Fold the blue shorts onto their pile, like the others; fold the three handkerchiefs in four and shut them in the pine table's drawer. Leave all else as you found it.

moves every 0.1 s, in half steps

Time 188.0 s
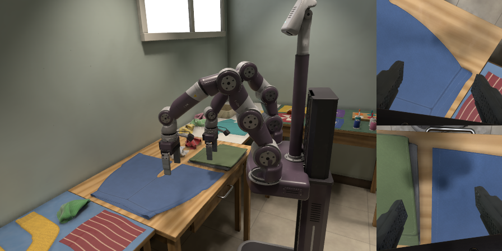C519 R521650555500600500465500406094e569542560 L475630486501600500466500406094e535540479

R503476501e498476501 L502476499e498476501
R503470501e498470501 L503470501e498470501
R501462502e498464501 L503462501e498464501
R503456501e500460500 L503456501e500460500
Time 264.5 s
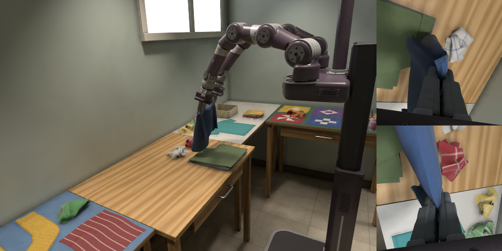C519 R530605644470594514414467539009e593502612 L508605596471595514414468539008e558499554

R473498500504510507500 L454496507504510509500
R473498500503510505500 L454498507504510509500
R471496501504510507500 L455498509504510507500
R470498502504508507500 L456496511504508507500
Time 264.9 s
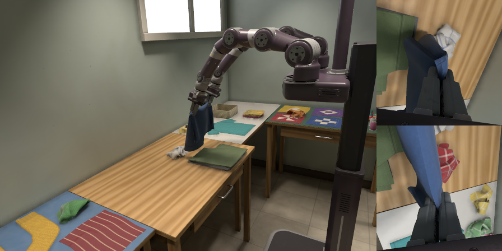C519 R523605644467593518419462545009e591506610 L497605598467593518419463545008e554504553

R470498502504506507500 L460496509504506507500
R474496502503506505500 L468496507503506505500
R482498500502506504500 L476496505503506505500
R488496499502504504500 L483496502
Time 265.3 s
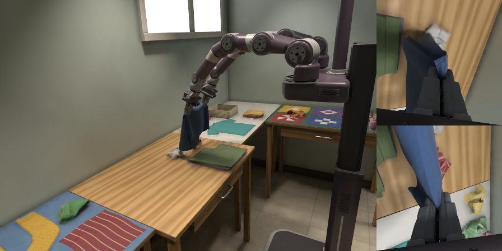C519 R517605645465591521422459548009e589511609 L489605600465591522422459548008e551509552

R496496500 L493496499502502504500
hold
hold
hold
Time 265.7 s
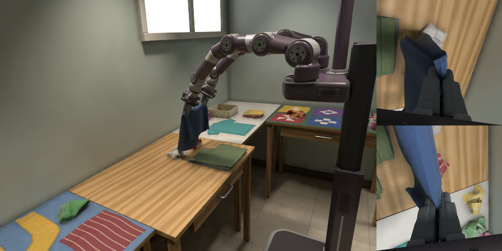C519 R516605645464591522423458548009e589512609 L488605600464590523423457548008e551510551

hold
hold
hold
R505496497
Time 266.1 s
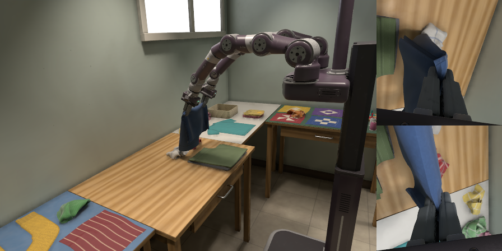C519 R516605645464591522423458548009e589512609 L488605600464591522423458548008e551510551

hold
hold
hold
L504498498
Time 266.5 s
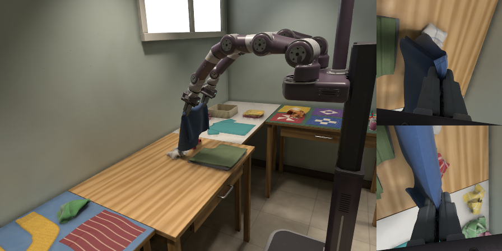C519 R517605645464591522423458548009e589511609 L488605600464591522423458548008e551510551

hold
hold
L504496498
hold
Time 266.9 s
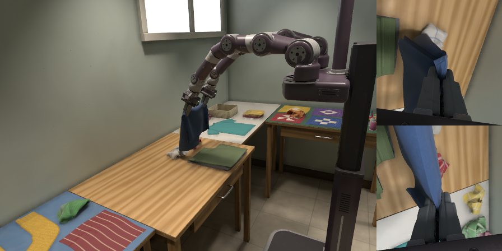C519 R517605645464591522423458548009e589511609 L488605600464591522423458548008e551510551

hold
hold
hold
R507506496501500502500 L507504496502502499500
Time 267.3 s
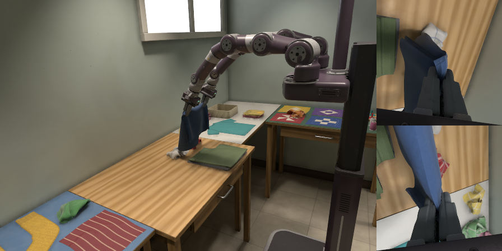C519 R517605645464591522423458548009e589511609 L488605600464591522423458548008e551510551

R513514494500500504500 L513512494504502500500
R518522491499500507500 L519522488507500501500
R523526488497500508500 L521528485508500503500
R526530485497500508500 L524530486508502503500
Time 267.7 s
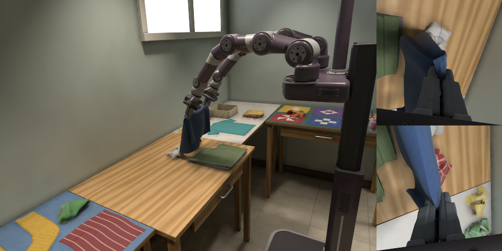C519 R519610644461590522424456548009e590511610 L490610598464590526423456547008e551510551

R523530484497498508500 L525530487509502500500
R523530484499498507500 L526530485507502501500
R526530485501500506500 L523530484504502504500
R528530484501500506500 L523528484505500506500
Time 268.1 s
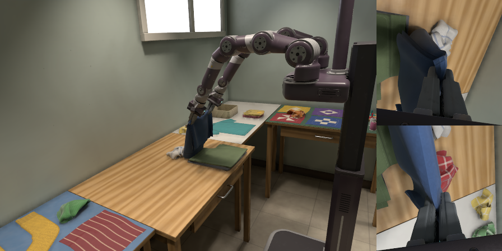C519 R524618641456587520427452548009e591513610 L496618595463588531425452545008e550512550

R528528484503500505500 L528528484505500506500
R525528483504500507500 L528528484504500504500
R527528482502500508500 L528528484504500504500
R528528484502500508500 L527528482504502504500
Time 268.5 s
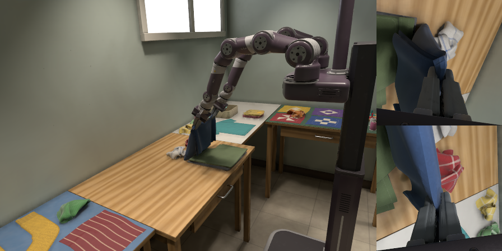C519 R529624638452585522429448547009e592516609 L500624592460585534426448543008e551514550

R528528484503500505500 L527528482505502506500
R527526482503500505500 L528526484505500506500
R527528482501500506500 L528528484504500504500
R528528484503500505500 L527528482504500504500
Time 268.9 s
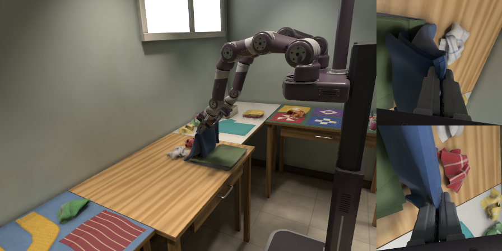C519 R535630634448583523431444546009e592520608 L506630589457582537428444542008e552519551

R529528486503502505500e499516498 L527528482504500504500e517532489
R528528484503502505500 L527528482503500505500
R528528484503500505500 L527526482503500505500
R528528484504500504500 L527526482503500505500
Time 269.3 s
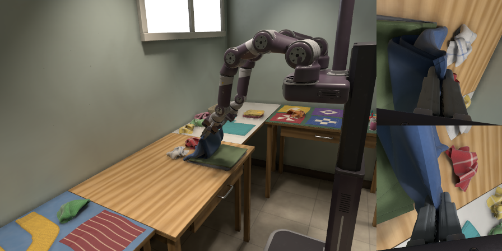C519 R541638630445580525433441545009e592525607 L512638585454580539430441540008e555525549

R528528484504500504500 L527530482503500505500
R528528484503500505500 L527528482503500505500
R526526485503502505500 L527526482504500504500
R528528484503502505500 L527528482504500504500
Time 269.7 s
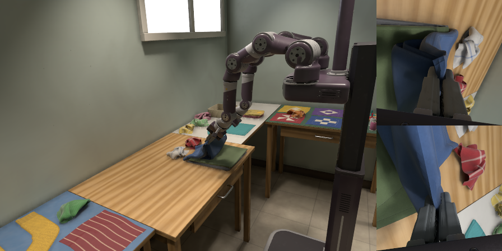C519 R547644627443578527435437544009e593531605 L518644581452578541432438539008e556531549

R528526484503500505500 L527526482503500505500
R528526484505500506500 L527526482504498507500
R528524484506502508500 L525524483504498509500
R528524484507502510500 L527524482504500512500
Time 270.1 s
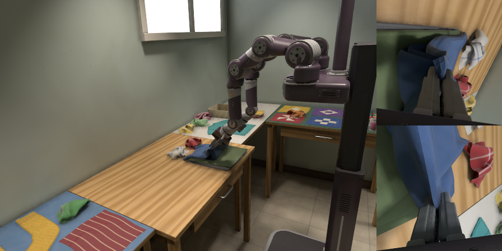C519 R552650624440575529438434542009e594538603 L523650578448575542434434537008e559539549

R526524485509500509500 L528524484504498512500
R526524485509500509500 L526524485504498513500
R526522485509502509500 L525524483504498513500
R526522485509502509500 L525522483506498513500
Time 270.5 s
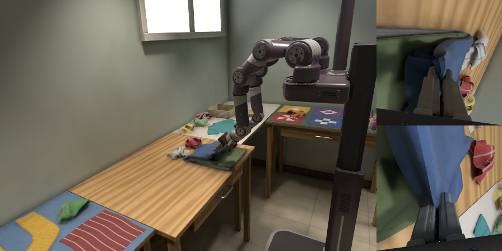C519 R558656620435568534443427538009e596547599 L529656575441568543441427534008e564548549

R524522486510502511500 L524520486506500513500
R524520486510502511500 L524518486504500513500
R524516486507502510500 L523516484504498512500
R522514487505502506500 L521516485502498508500
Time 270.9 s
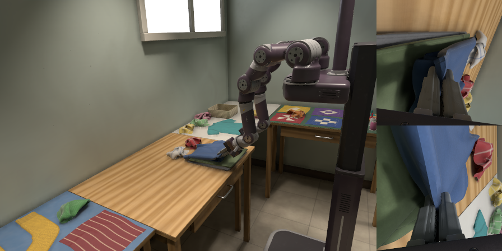C519 R562661617431561540449421534008e599556594 L534661572435561545447421531008e570557549

R522514487506500504500 L522516487501498506500
R521514487505500502500 L522514487500498504500
R521514487503502501500 L520512486498498505500
R517510489503502501500 L516508487
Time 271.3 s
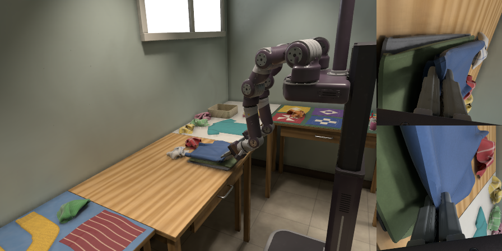C519 R567664614431559542451419532008e602561590 L538664569432558544450419530008e575562548

R515508490503500501500 L515508490499500503500
R510504493503500501500 L512506492
R508502494 L508502494501500502500
L504500498
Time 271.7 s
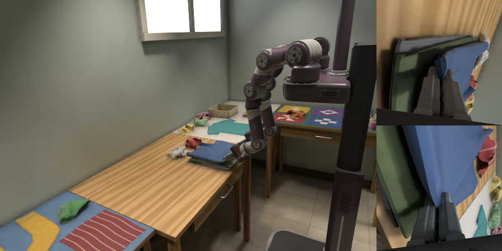C519 R569666613431558543451418530008e603563588 L540666567431558544451418530008e577564548

hold
L502498499
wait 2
R504500498 L503500496
R506500495 L506500495
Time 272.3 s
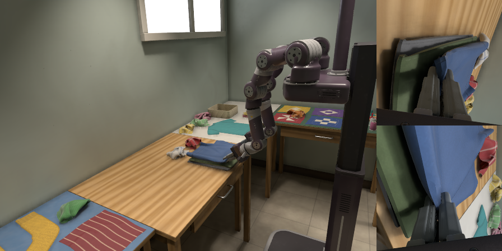C519 R569666613431558543451418531008e603564588 L540666567431558544451418530008e577564548

R507500492 L507500492
R509502491 L508502489
R509502491 L508502489
R507502492 L509502491
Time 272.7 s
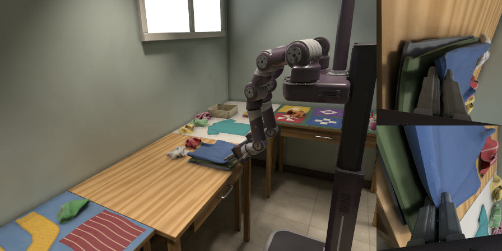C519 R570667611431558543451418531008e603564586 L542667566431557544451418530008e578565547

R508502494 L507502492
R506500495
hold
L504498498
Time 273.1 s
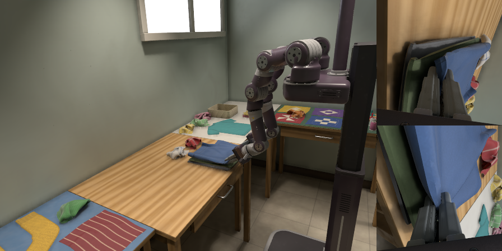C519 R571667610431558543451418530009e604565585 L543667565431557544451418530008e578566547

hold
hold
R500496500501500502510 L500496500498498501510
R498494501 L498494501
R498492501 L498492501500500500500
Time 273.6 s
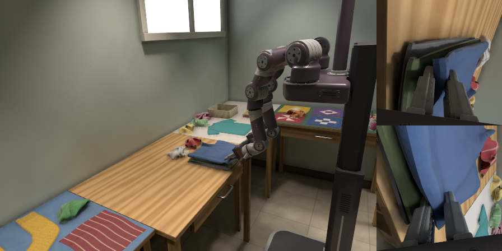C519 R571667610430557543451418530019e604565586 L542667565431558543451418530018e579565548

R496492502500500500509 L496492502500500500509
R496492502 L496492502
R496492502500500500509 L496492502501500502509
R496492502 L498492501
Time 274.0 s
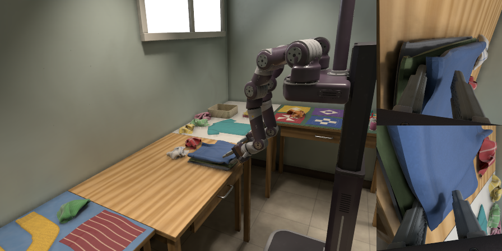C519 R570665611430557543451418530037e603563586 L541665566430557543451418530036e578564548

R498492501 L498494501
hold
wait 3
R500498500
hold
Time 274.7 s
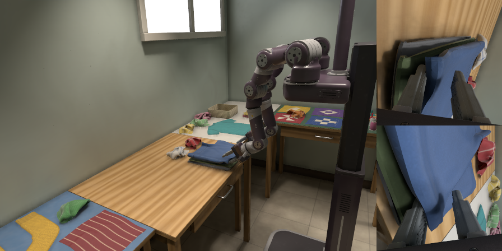C519 R570665611430557543451418530037e602563586 L541665566430557543452418530036e578563548

hold
R500500500
hold
hold
R506498495 L505498497
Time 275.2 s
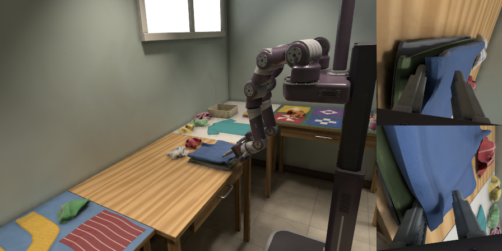C519 R569665611430557543451418530037e602563587 L541665566430557543452418530036e578563548

R512496492 L512498492
R517496489 L519496488
R522496487 L522496487
R524496486 L522496487
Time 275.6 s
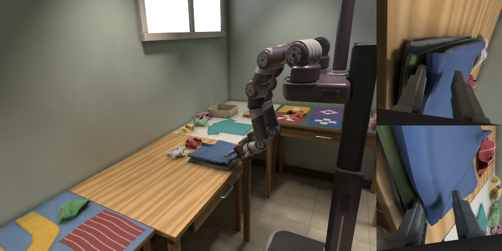C519 R572664610430557543451418530037e603563584 L544664564430557543451418530036e580563549

R524496486 L521496485
R524496486 L521496485
R522494487 L522494487
R519492488 L521492487
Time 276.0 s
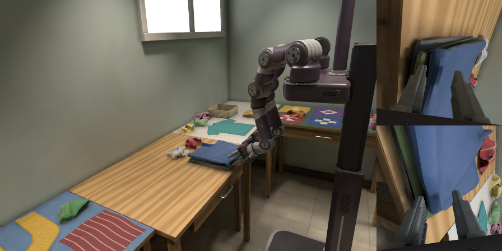C519 R577663606430557543451418530037e603563581 L549663561430557543452418530036e583563549

R517492489 L517490489
R513492491 L512492492
R508494494 L510494493
R504496496
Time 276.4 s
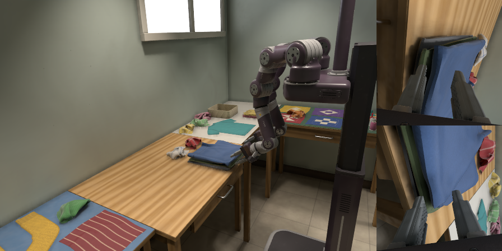C519 R580662604430557543451418530037e604562579 L552662559430557543452418530036e585563550

hold
hold
hold
hold
R501494497495496498500 L504492500500504491503
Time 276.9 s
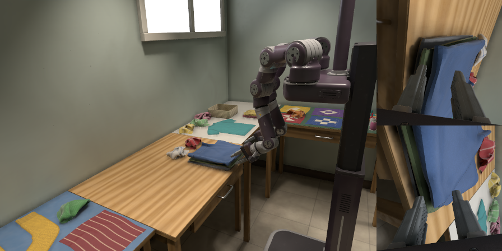C519 R580662604430558543451418531037e604562578 L552662559431558544451418531036e585563550

R501488497489490496506 L504486500503508483506
R501480497486488494500 L503480501502508477500
R502472499484488490508 L504474498497506472505
R505468502485490487500 L504468498496504470500
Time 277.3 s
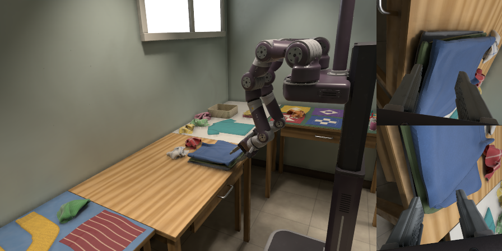C519 R580657604431566530444425535046e601554588 L553657559445569546438429533047e574553549

R506468504487492488504 L505466497495502471504
R505466506489494487500 L505464497494500474500
R506462508489496487505 L504464498494498474504
R508460512494498487500 L501462497490494476500
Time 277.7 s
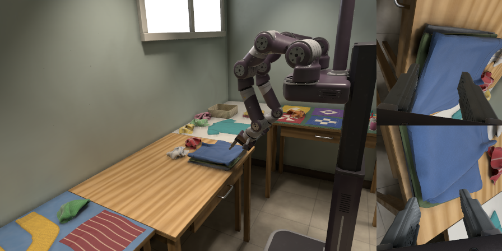C519 R581651605436573523437433538055e599542598 L553650558458580543427442535055e565538548

R509460513497500486504 L503462496487494479504
R507460514496502484500 L503462496487492479500
R507458514496502484505 L503460496487492479506
R506454517501498484500 L503458496488490481500
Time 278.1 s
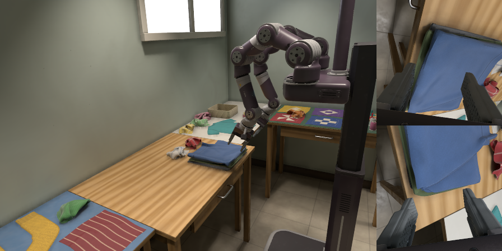C519 R583641609446581521429442540064e598529602 L554641558470590532416459535065e562523549

R506452521504494482506 L503458496488488481505
R504450527505490479500 L502456499488486481500
R504448531505490479506 L500454500488484481506
R501444538505490479500 L499452503489484483500
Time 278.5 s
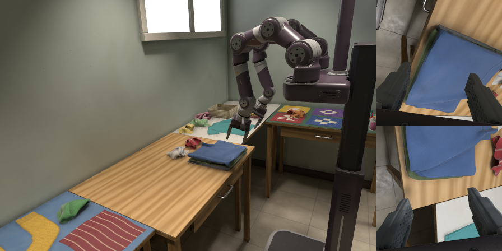C519 R584631614455587520420451533076e599513607 L554633557478595523409472530076e562509550

R501442542505488479506 L499452503489482483506
R500440545503486479500 L499452503488482481500
R498438546503486479506 L498450501487484482506
R496438545502486481500 L497450504487484484500
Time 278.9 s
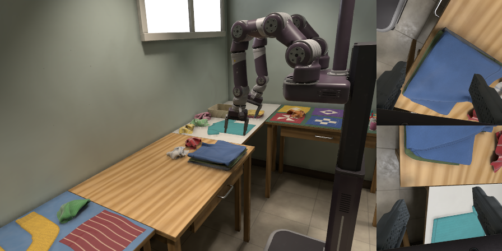C519 R584617625468593518409465522088e604495612 L553621558490599511402488518088e563496548

R496438545500486482505 L497452504487482484506
R496438542500486482500 L497452504486482485500
R497438539500486482500 L497452504487482487500
R496440538500486487500 L497454504491480491500
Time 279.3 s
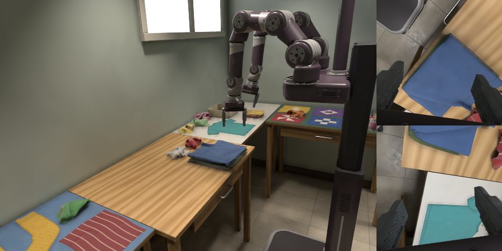C519 R583603634478596515404476512093e610482614 L552611559499600501400499505094e565487547

R495440534500488491500 L496456506497476495500
R496440533501488493500 L495458507499474498500
R496440533501488493500 L496458506500474500500
R495440534501488493500 L497458508500476500500
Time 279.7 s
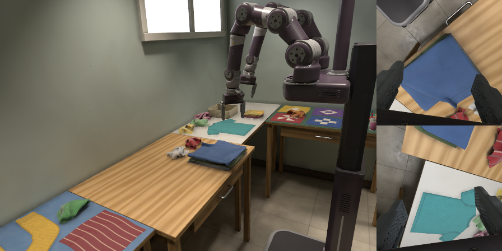C519 R582591642482597514402482503093e616473614 L551602561500600500401500485094e567479544

R496440531501488493500 L496458511500476500500
R496442531500488496500 L496460509500474500500
R496442531500488496500 L494460510500474500500
R495440530499488494500 L495460512500474500500
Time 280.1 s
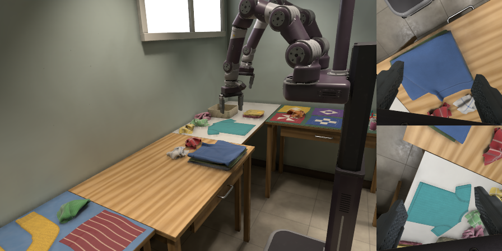C519 R581578649485598512401486493093e621466613 L550593563500600500406500466094e570473542

R494440528501488493500 L496462511499474498500
R495442525499486494500 L496462511499474498500
R495444525499488494500 L495464512502476499500
R494448523500490496500 L496468511502478499500
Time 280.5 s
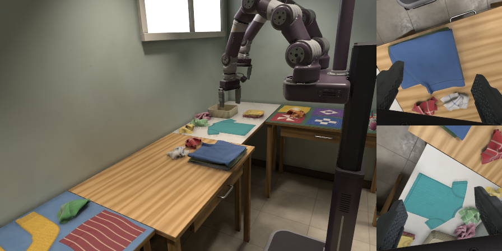C519 R580567654488599511402490485093e624463613 L549586566500600500413500450094e573469540

R496454520501490497500 L497470508500480500500
R498464514499492498500 L498478505500486500500
R499476507499494498500 L499486503500490500500
R499488503 L499492503
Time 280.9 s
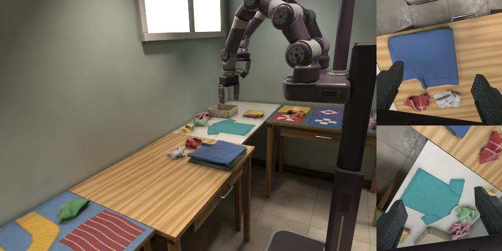C519 R579559658489599510403492479093e625461613 L548581567500600500420500440094e575466539

L500496500
hold
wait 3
L501500497
R500498496
